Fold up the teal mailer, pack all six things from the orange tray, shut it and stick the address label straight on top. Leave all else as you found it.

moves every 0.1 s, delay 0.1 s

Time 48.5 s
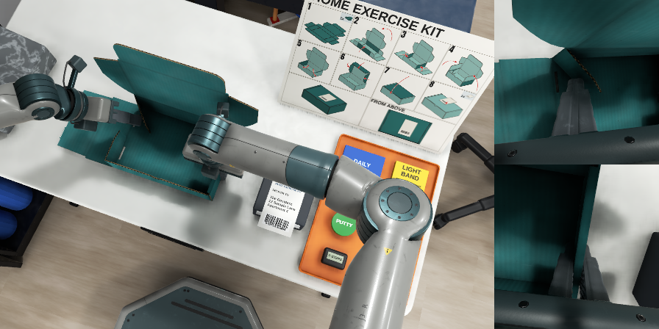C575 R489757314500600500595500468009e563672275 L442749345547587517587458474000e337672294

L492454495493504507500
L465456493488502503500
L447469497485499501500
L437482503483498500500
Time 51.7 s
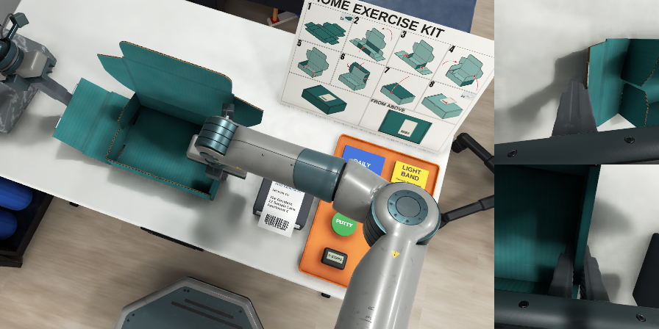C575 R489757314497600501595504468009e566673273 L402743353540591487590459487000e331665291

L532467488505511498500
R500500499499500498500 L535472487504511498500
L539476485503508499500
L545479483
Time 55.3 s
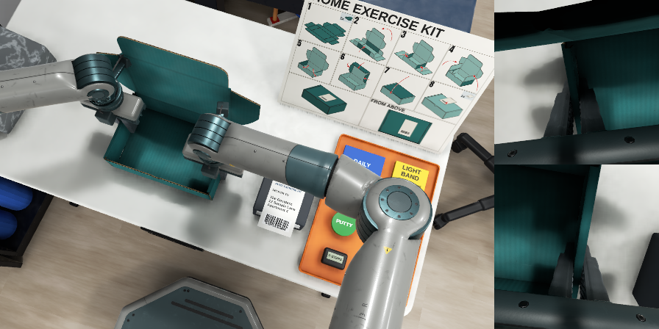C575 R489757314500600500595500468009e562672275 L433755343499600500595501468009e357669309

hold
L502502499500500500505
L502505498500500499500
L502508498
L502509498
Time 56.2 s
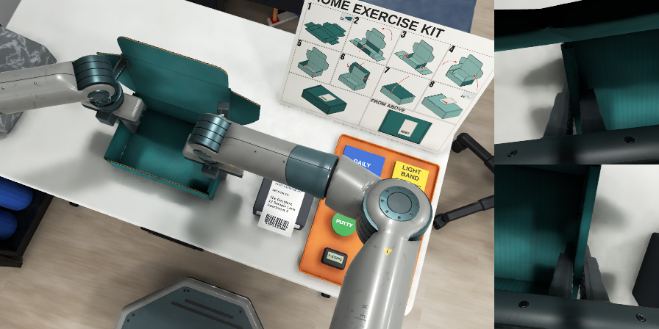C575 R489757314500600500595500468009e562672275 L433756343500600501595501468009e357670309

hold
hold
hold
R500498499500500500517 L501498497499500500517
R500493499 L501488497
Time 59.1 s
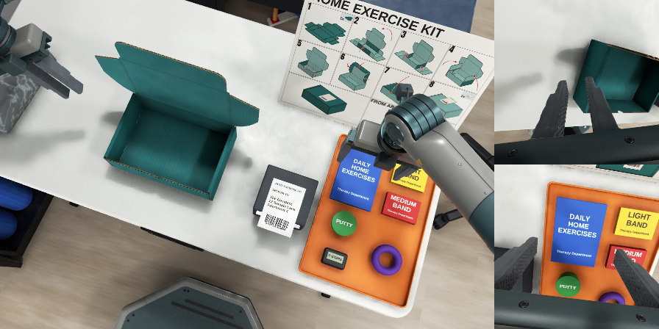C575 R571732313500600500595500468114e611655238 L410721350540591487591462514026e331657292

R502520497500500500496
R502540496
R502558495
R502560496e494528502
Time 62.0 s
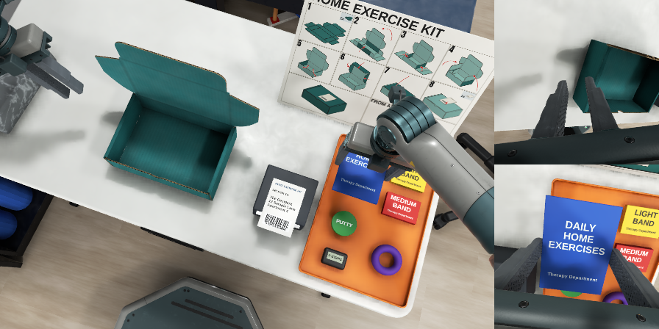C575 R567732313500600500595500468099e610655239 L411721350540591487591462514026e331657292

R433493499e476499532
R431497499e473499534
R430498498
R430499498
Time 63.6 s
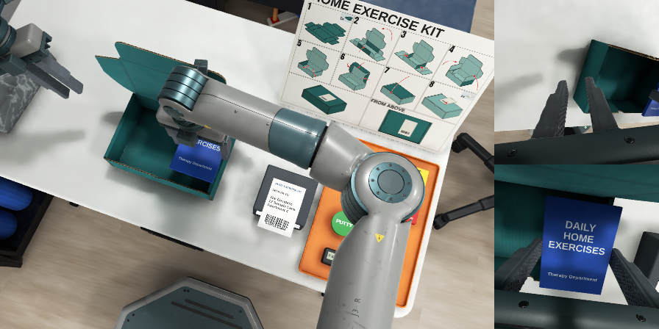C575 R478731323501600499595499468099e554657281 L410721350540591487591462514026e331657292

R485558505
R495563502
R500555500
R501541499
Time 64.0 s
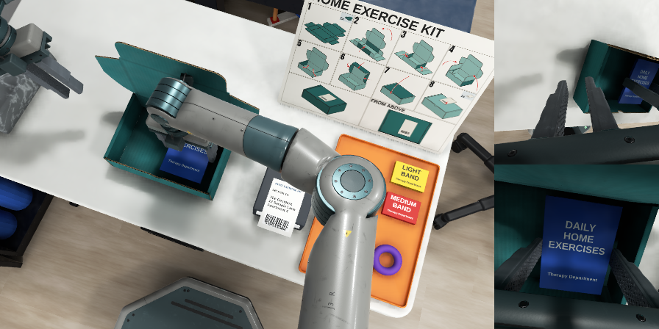C575 R472749326500600499595499468099e544666282 L411721350540591487591462514026e331657292

R501523498
hold
R501503499
hold
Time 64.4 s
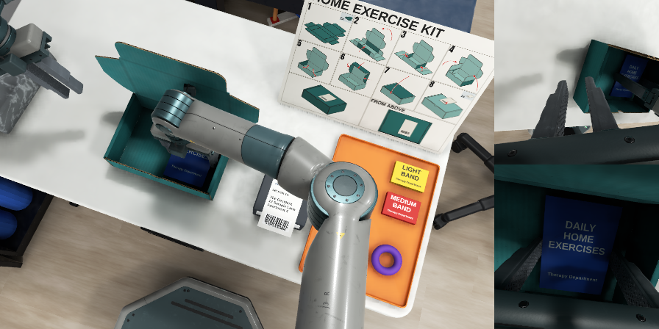C575 R472757325500600500595500468099e543672281 L410721350540591487591462514026e331657292

hold
hold
R501499499500500500511
hold
hold
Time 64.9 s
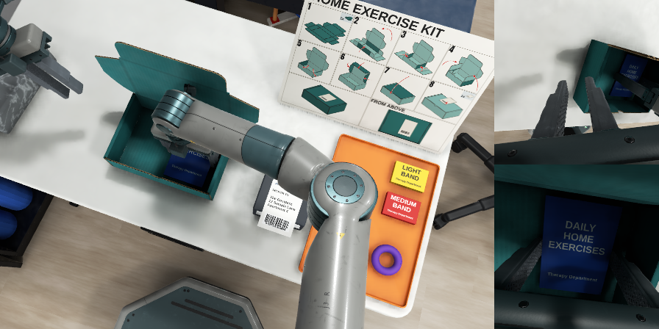C575 R472757325500600500595500468110e543673281 L410721350540591487591462514026e331657292

hold
R500486498
R500464498
R502444498501500500485
R506433496
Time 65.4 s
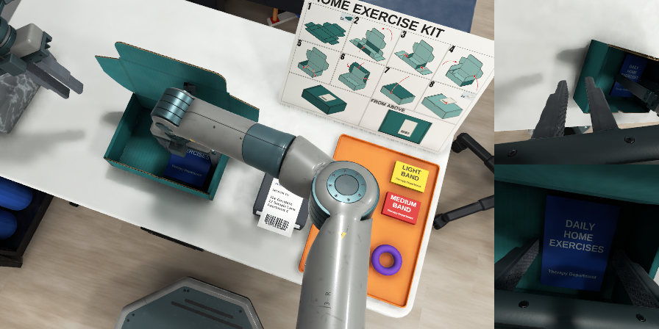C575 R472753326500600500595500468110e544670281 L410721350540591487591462514026e331657292

R519440492500500500500
R538458486
R555476480
R566489477
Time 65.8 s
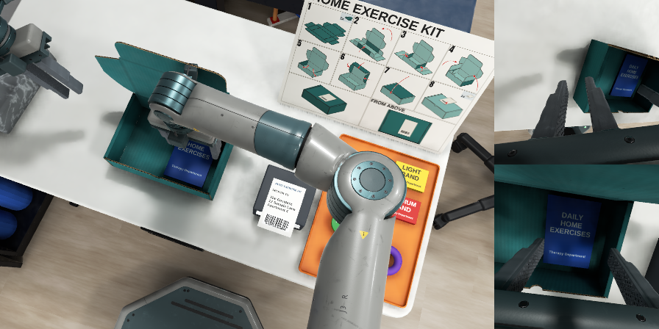C575 R477735324500600501595500468095e551659281 L410721350540591487591462514026e331657292

R570495477
R570498478
R571500481
R572500484
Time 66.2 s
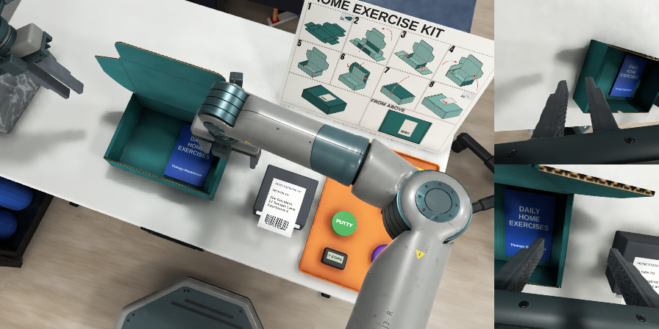C575 R499732317500600501595500468095e572657273 L411721350540591487591462514026e331657292

R573500488
R573499491
R573499494
R574499496
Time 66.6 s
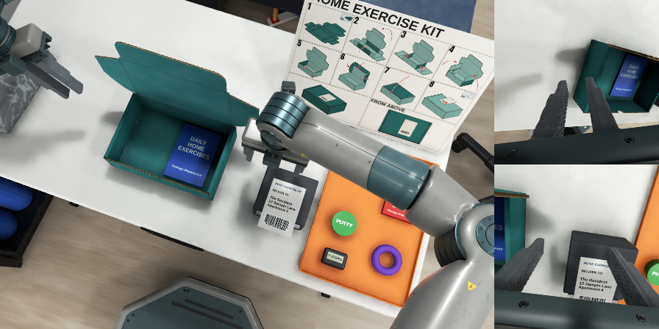C575 R522732313500600500595500468095e590656261 L410721350540591487591462514026e331657292

R574499497
R574499497e531496465
R574499497e528495466
R574499497e526495466
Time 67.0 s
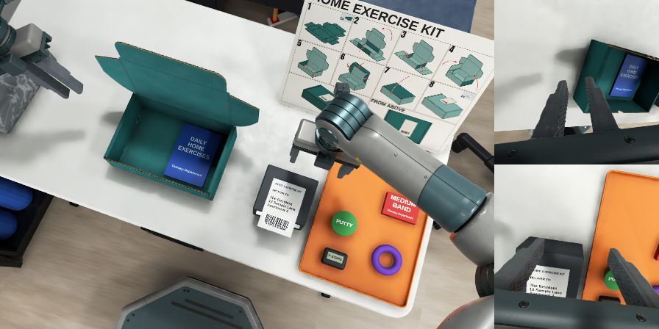C575 R549732313500600500595500468095e605655246 L410721350540591487591462514026e331657292

R574500497e522495470
R574499497e520498470
R574499497e517498473
R574499497
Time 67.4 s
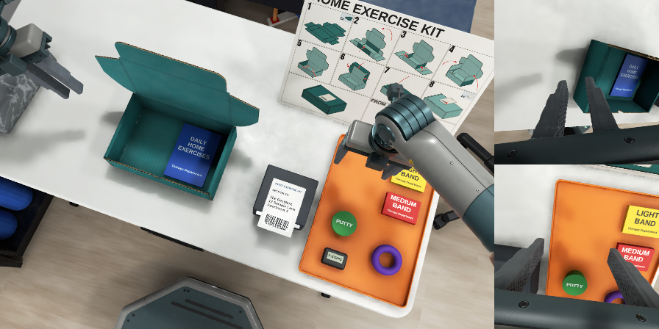C575 R570732313500600500595500468095e610654238 L410721350540591487591462514026e331657292

R573499497
R574499497
R561499497
R539499498
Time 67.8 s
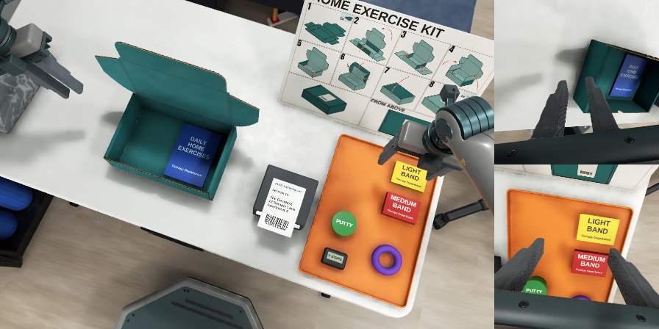C575 R594732312500600500595500468095e615653230 L411721350540591487591462514026e331657292

hold
hold
hold
hold
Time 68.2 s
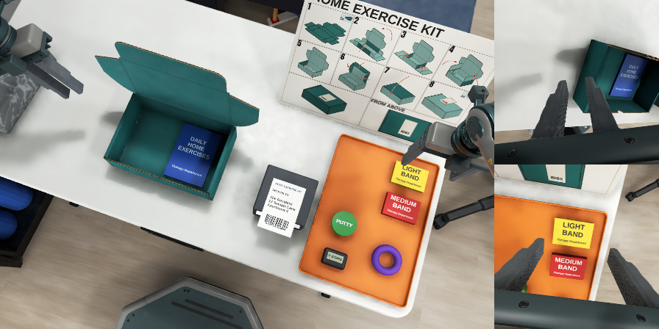C575 R604732312500600500595500468095e616653228 L411721350540591487591462514026e331657292

hold
hold
hold
R499499499
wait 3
R497520500500500500497
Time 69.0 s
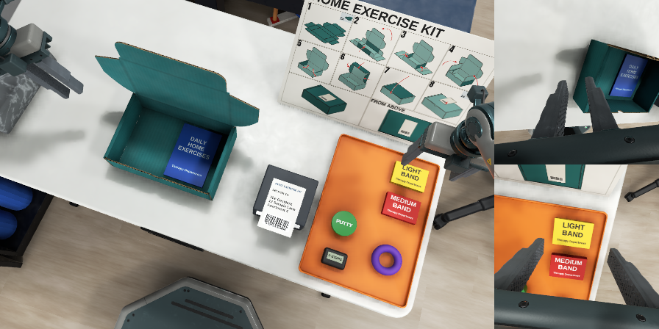C575 R604732312500600500595500468095e616653228 L411721350540591487591462514026e331657292

R494540501
R493557501
R495560501
R497550500
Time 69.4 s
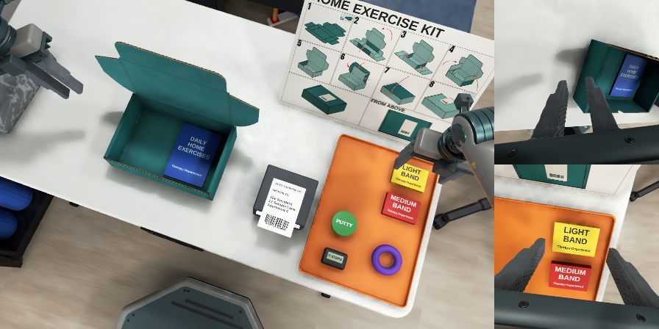C575 R602745313500600499595500468092e615658230 L411721350540591487591462514026e331657292

R499536499
R500519499
hold
hold
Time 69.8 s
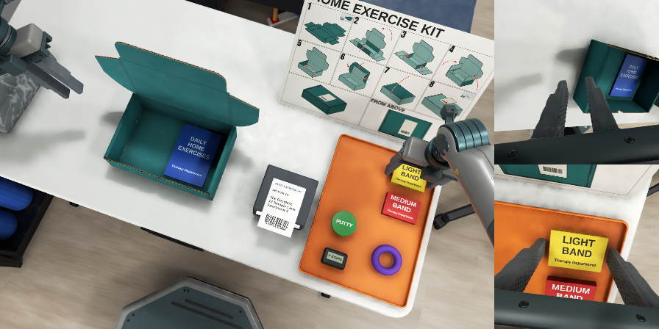C575 R602756313500600500595500468092e613665232 L411721350540591487591462514026e331657292

R500500499
R500500499500500500473
hold
R500499499
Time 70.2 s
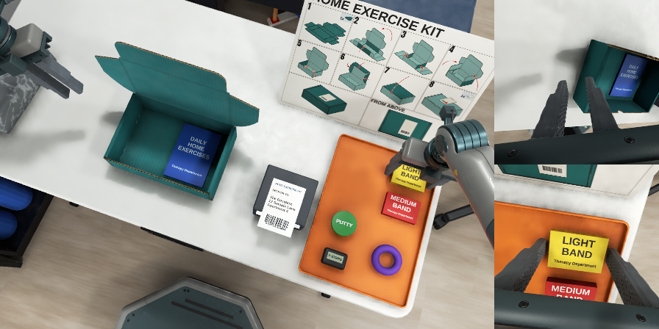C575 R602757313500600500595500468079e613666232 L411721350540591487591462514026e331657292

hold
R499496499
R500480499
R500461499e504480499
R500447499e506472496
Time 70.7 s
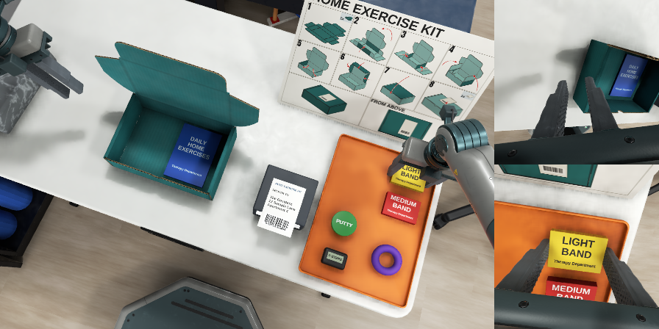C575 R602754313500600500595500468078e613663231 L411721350540591487591462514026e331657292

R500444498
R500459498
hold
hold
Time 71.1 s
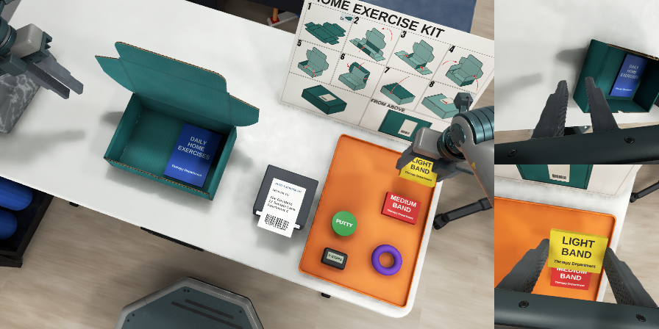C575 R602739313500600500595500468078e615656230 L411721350540591487591462514026e331657292

hold
R500498499
hold
hold
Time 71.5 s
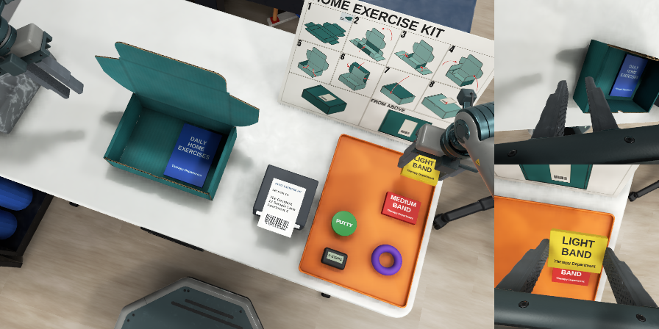C575 R602737313500600499595500468078e615655230 L411721350540591487591462514026e331657292

R486484502
R469472504
R450472505
R438483502
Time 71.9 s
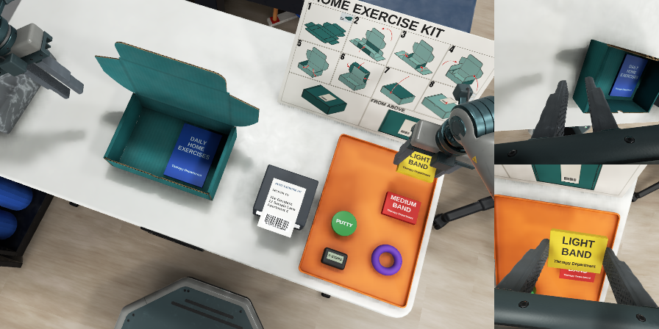C575 R596732314500600500595500468078e615654231 L411721350540591487591462514026e331657292

R432493501
R430498501
R429499501
R428499500
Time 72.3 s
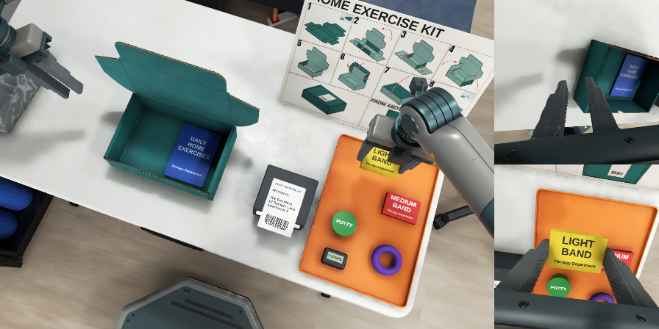C575 R574730315501600500595499468078e611653237 L410721350540591487591462514026e331657292

R428499500e477502531
R428499500e474502533
R429499500e470501536
R429499500e468501536
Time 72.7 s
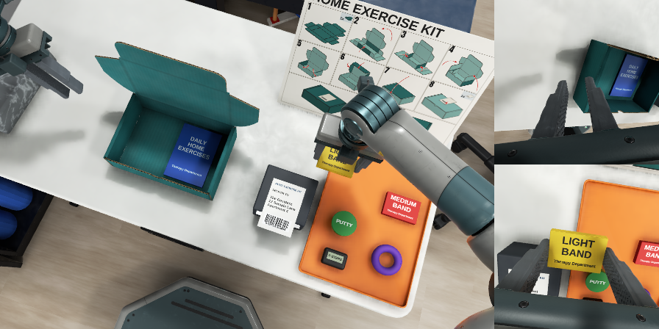C575 R551730315501600500595499468078e604653247 L410721350540591487591462514026e331657292

R429499501 Le502499502
R429499501
R429499503
R429500506
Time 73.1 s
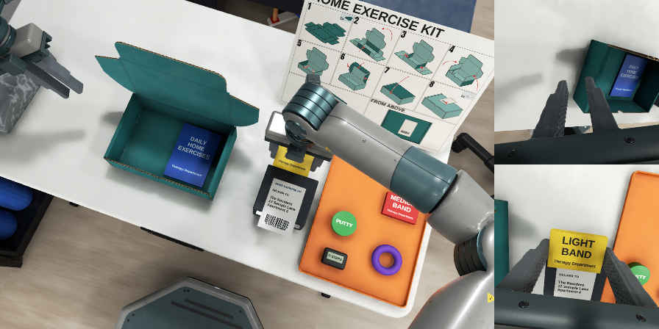C575 R525730316501600499595499468078e589653262 L410721350540591487591462514026e331657292

R430499510
R431499514
R432499517
R433499521
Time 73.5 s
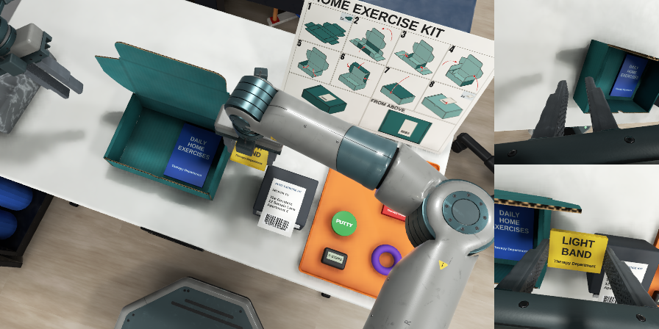C575 R505730319501600499595499468078e577654270 L410721350540591487591462514026e331657292

R434499524
R436503525
R444517522
R455533518
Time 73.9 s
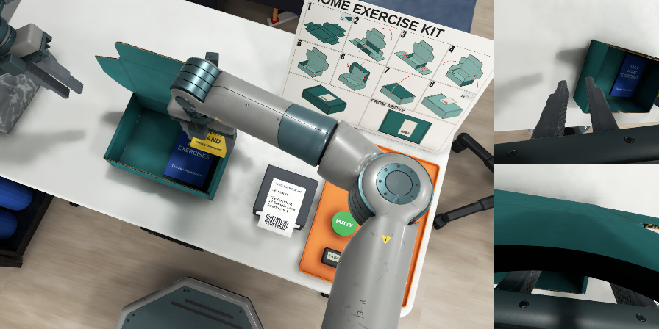C575 R481731328501600499595499468078e551656282 L410721350540591487591462514026e331657292

R472550511
R486559506
R496554501
R500542499
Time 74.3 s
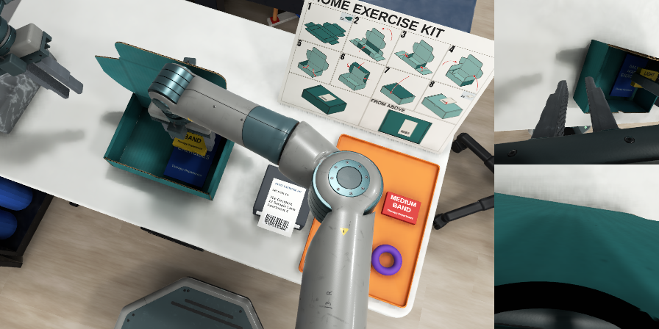C575 R473748331500600499595499468078e542666283 L410721350540591487591462514026e331657292

R501524499
hold
hold
hold
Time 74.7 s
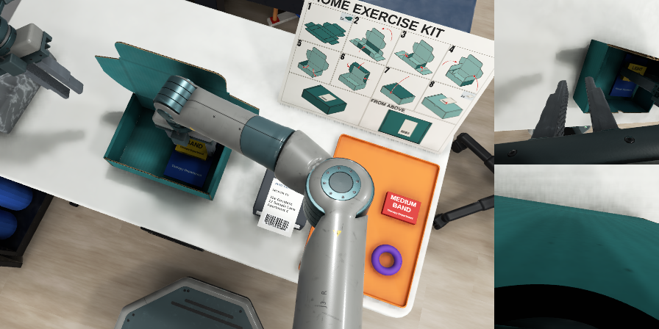C575 R473755331500600500595500468078e541670282 L410721350540591487591462514026e331657292

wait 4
R501499498
hold
hold
hold
R501499499501500500512
hold
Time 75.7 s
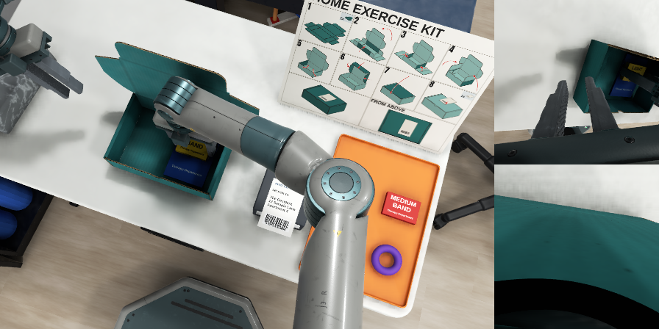C575 R473755331500600500595500468078e541670282 L410721350540591487591462514026e331657292

hold
hold
R501487499
R501465499
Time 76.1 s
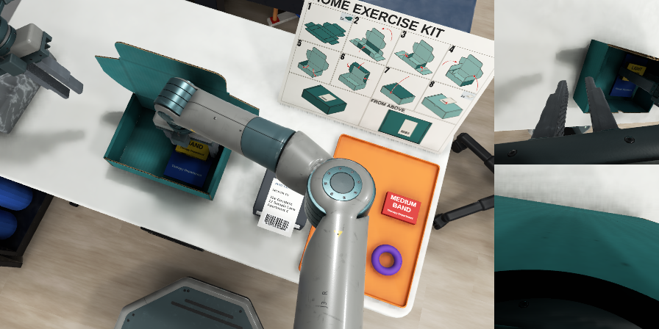C575 R473755331500600500595500468090e541670282 L410721350540591487591462514026e331657292

R504446498500500500505
R509437495
R521446489
R538463482
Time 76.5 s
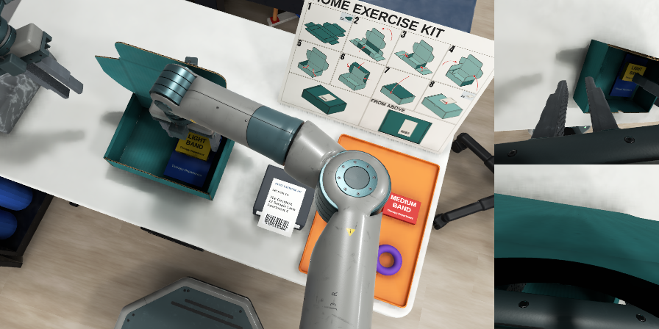C575 R475739330500600501595500468095e545662283 L410721350540591487591462514026e331657292

R553481476
R561491473
R564497472
R565499472
